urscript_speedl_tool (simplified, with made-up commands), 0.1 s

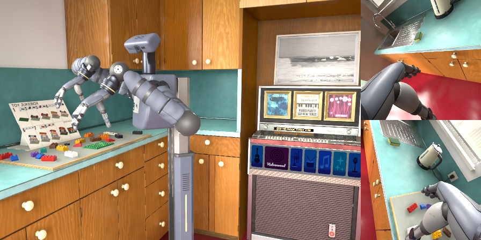R -504 128 1487, 1 100 0, -94 1 -35, 96, tips 15 -12 123, 21 106 124, 4 106 125, -13 107 122, -28 104 102. L -323 176 1164, 1 100 0, 94 -1 35, 96, tips 15 12 123, 21 -106 124, 4 -106 125, -13 -107 122, -28 -104 102. Base. Camera 413, 0 13 99, 100 1 0

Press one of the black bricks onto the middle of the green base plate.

right: speedl(in_tool([0.000, 0.000, 0.000, 0.00, 0.00, 0.00]), a=5)
right: rq_move(0)
right: set_thumb([0.000, 0.000, 0.000])
right: set_index([0.000, 0.000, 0.000])
right: set_middle([0.000, 0.000, 0.000])
right: set_ring([0.000, 0.000, 0.000])
right: set_little([0.000, 0.000, 0.000])
left: speedl(in_tool([0.000, 0.000, 0.000, 0.00, 0.00, 0.00]), a=5)
left: rq_move(0)
left: set_thumb([0.000, 0.000, 0.000])
left: set_index([0.000, 0.000, 0.000])
left: set_middle([0.000, 0.000, 0.000])
left: set_ring([0.000, 0.000, 0.000])
left: set_little([0.000, 0.000, 0.000])
set_base([-0.003, 0.000, -0.08])
